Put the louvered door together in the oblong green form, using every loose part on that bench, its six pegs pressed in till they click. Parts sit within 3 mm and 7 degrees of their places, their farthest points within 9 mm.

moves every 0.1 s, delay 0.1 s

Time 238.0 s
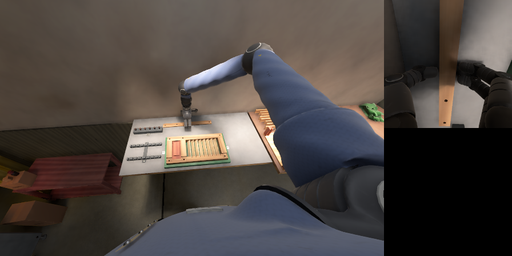C551 R490709432500600501510501400035t500471659i515529660m485529660e568558389 E485550

Rt500499498i500500499m500500499
Rt500503496i500499497m500498497
Rt500507494i500496496m500496496
hold
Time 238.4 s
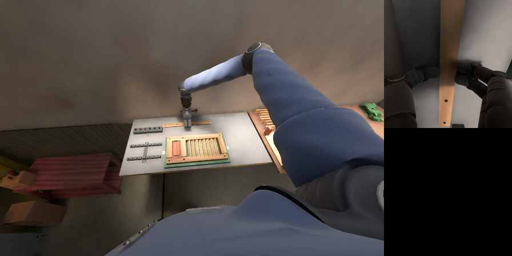C551 R490709432500600500510500400030t500473658i515526659m485526660e568558389 E485550

Rt500509496i500492498m500492498
hold
hold
R499496499t500510496m500492497
R499492499
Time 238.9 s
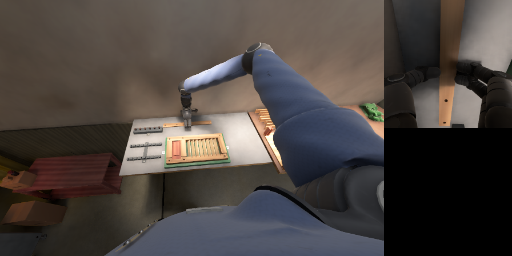C551 R490709432500600500510500400029t500473658i515525660m485525660e568558389 E485550

R500487499
R500484499
R500479496
R501472491
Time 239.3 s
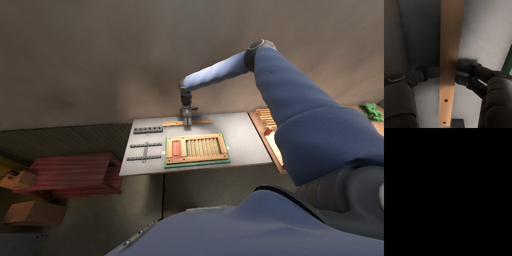C551 R490704432500600501510501400029t500474659i515525660m485525660e569555388 E485550

R504470480
R507474464
R511484451e522485496
R511491445
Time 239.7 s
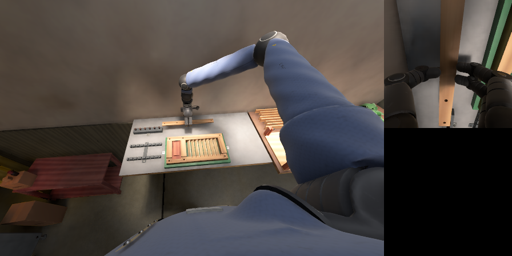C551 R493693422500600501509501400029t500474659i515525660m485525660e577549388 E485550

R512497443
R512498444
R512499443499500499500e518503496
R511499443e513500497
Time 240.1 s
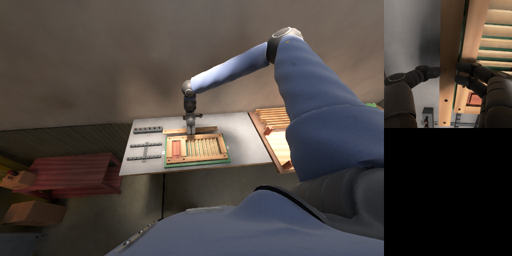C551 R498692399500600501509501400029t500474659i515525660m485525660e586545386 E485550

R511498443
R511498442
R512499443e511506497
R512498445e510506497
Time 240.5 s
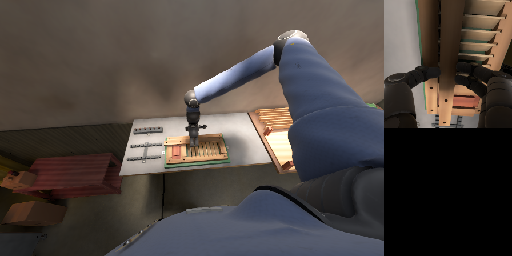C551 R502692375500600501509501400029t500474659i515525660m485525660e592547385 E485550

R512498445e507506498
R511499446500500500500e504506499
R508500455e501508501
R506507468e501512501
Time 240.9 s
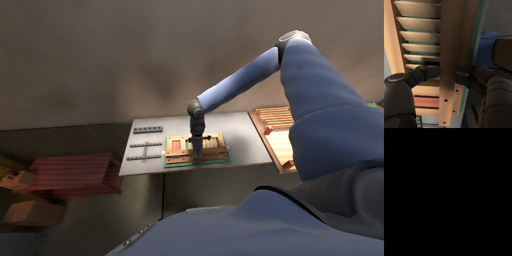C551 R507691353499600501509501400029t500474659i515525660m485525660e593547384 E485550

R503507483e502509500
R501503493e504505499
hold
hold
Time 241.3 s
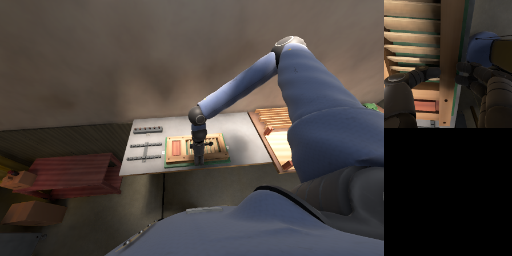C551 R509694347500600501509501400029t500474659i515525660m485525660e592551385 E485550

hold
hold
R498503498
R498506497501500500500
R499507497
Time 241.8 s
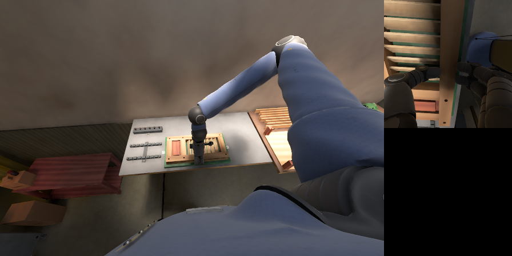C551 R509694347500600501509501400029t500474659i515525660m485525660e592551385 E485550

R500505499
R500503500
R499502501
hold
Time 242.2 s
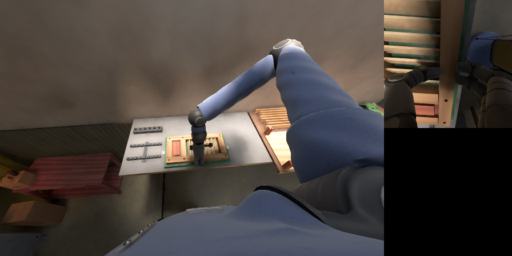C551 R509697347500600501509501400029t500474659i515525660m485525660e592554385 E485550

R499500499
R499501499
hold
hold
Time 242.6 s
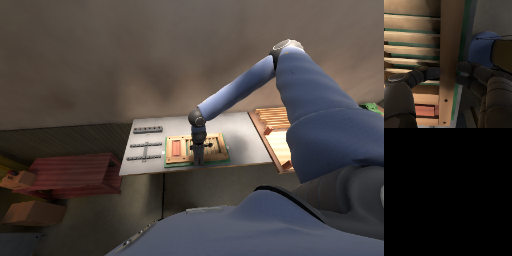C551 R509697347500600501509501400029t500474659i515525660m485525660e592554385 E485550

hold
R499499499t500505498i500496499m500496499
Rt500500501i500499500m500499500
Rt500498500i500502500m500502500
R499498499t500497500i500503500m500503500
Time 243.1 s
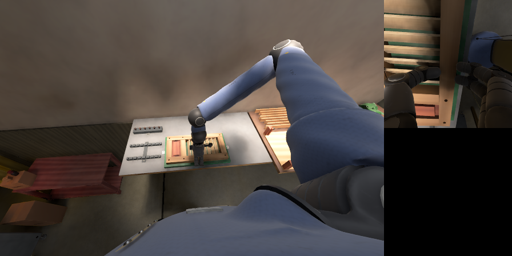C551 R509697347500600501509501400029t500473659i515525660m485525660e592554385 E485550

R500492498t500496499i500505500m500505500
R500487498t500495499i500505500m500505500
R499489499
hold
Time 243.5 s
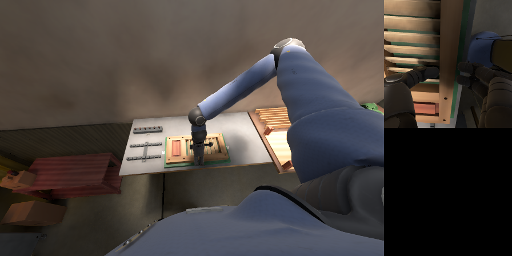C551 R509695347499600502509502400038t500469659i515530660m485530660e593553384 E485550

hold
hold
R499488499t500507500i500496500m500496500
R496478502t500514500i500488500m500488500
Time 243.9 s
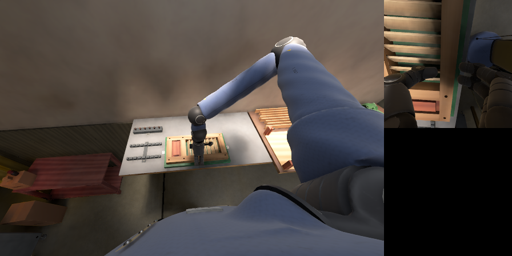C551 R509694347500600501509501400041t500467658i515531660m485531660e592552385 E485550

R484478512499500500500i500488500m500488500e492481502
R471485523497500499500t500498500i500500499m500500499
R461492532497500499500t500498499i500500499m500500499
R459498535497500499500t500499500i500495500m500495500
